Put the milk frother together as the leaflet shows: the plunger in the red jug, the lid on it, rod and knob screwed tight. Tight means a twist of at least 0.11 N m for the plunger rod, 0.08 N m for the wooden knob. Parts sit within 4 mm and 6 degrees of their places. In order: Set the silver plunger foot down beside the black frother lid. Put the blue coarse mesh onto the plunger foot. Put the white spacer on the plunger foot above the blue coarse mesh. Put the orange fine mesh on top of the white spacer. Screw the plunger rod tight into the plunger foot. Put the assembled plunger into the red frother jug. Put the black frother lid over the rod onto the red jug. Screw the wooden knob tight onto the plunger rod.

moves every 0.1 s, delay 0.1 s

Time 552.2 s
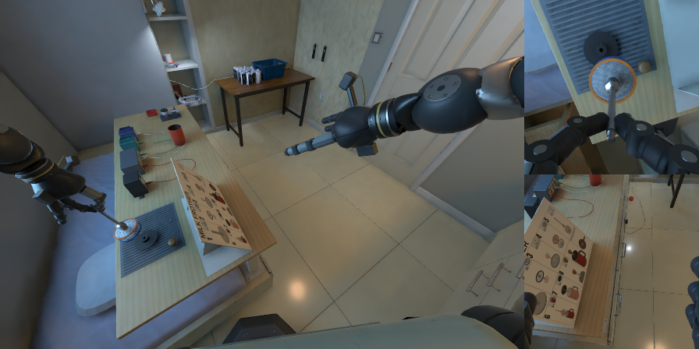C545 R531560341450562560577500564126t500425645i523574647m500574647r477574647e635536278 L380606324510599505598489518001t500510644i523417643m500491646r477416643e360529248

L516453522501496494500i500502501e518469518
L518458527501496494500e520472522
L521464533501495494500e525471526
L524470537501496494500e528475530
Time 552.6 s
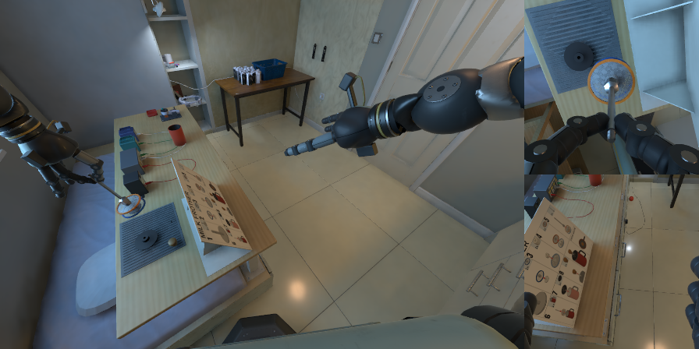C545 R531560341450562560577500564126t500425645i523574647m500574647r477574647e635537279 L387586334518598507595481524001t500510644i523421645m500491646r477416643e367516255

L526475540501496495500e528483533
L527478541501496495500
L526481539501496495500
L524483535502496495500
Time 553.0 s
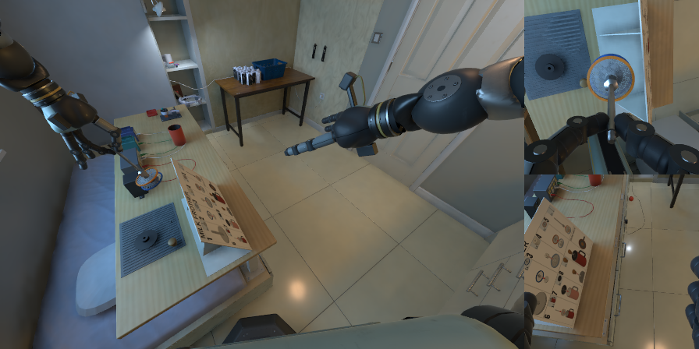C545 R531560341450562560577500564126t500425645i523574647m500574647r477574647e635536278 L398575352525596509592473530001t500510644i523421645m500491646r477416643e380507269

L518487526502497496500
L512490517501498497500
L505494508
hold
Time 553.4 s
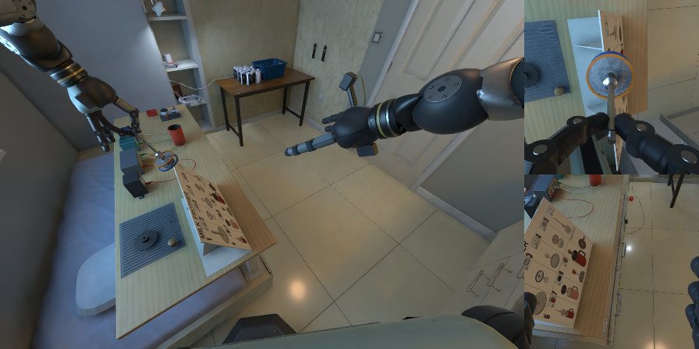C545 R531560341450562560577500564126t500425645i523574647m500574647r477574647e635536278 L406570364530595511589468534001t500510644i523421645m500491646r477416643e389506279

hold
hold
L500499498
hold
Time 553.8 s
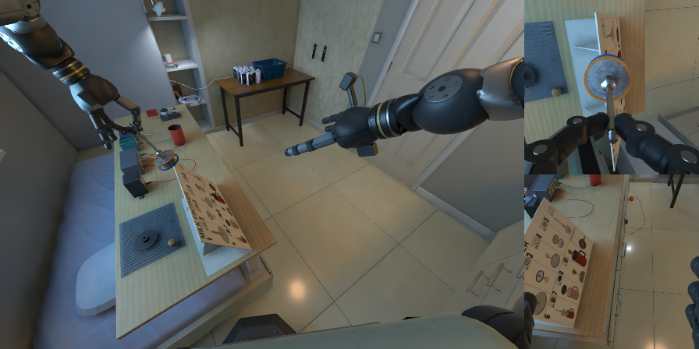C545 R531560341450562560577500564126t500425645i523574647m500574647r477574647e635536278 L407569365530595511588468534001t500510644i523421645m500491646r477416643e390506280

hold
hold
hold
hold
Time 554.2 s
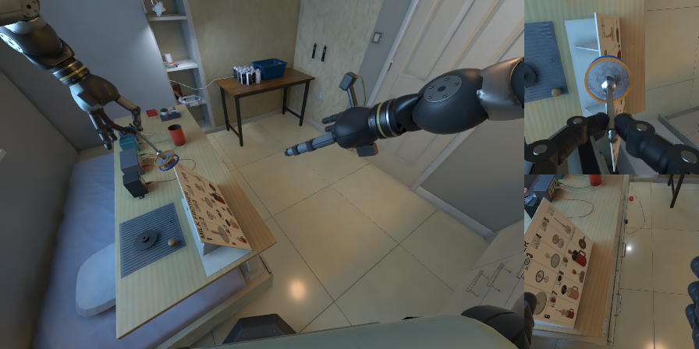C545 R531560341450562560577500564126t500425645i523574647m500574647r477574647e635536278 L407569365530595511588468534001t500510644i523421645m500491646r477416643e390506280

hold
hold
hold
hold
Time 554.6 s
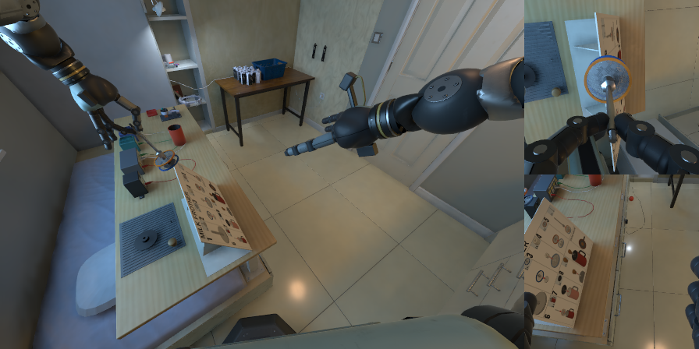C545 R531560341450562560577500564126t500425645i523574647m500574647r477574647e635536278 L407569365530595511588468534001t500510644i523421645m500491646r477416643e390506280

hold
hold
B501498501
B502494503
